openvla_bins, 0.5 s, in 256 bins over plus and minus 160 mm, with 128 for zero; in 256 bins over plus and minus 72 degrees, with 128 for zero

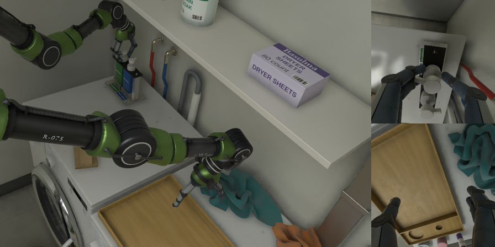R 41 234 1172, -16 73 67, 92 -14 36, 126, tips 0 -75 146, 12 74 147, -12 74 147. L -267 -293 1620, -15 73 67, 76 -35 55, 30, tips 0 25 145, 12 -23 146, -12 -23 147. Base. Camera 1086, 15 -73 -67

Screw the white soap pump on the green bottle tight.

128 128 128 128 128 128 255 128 128 128 128 128 128 128 128 128 127 129 128 112 203 197 24 128 122 126 128 131 127 128 132 127 128 128 128
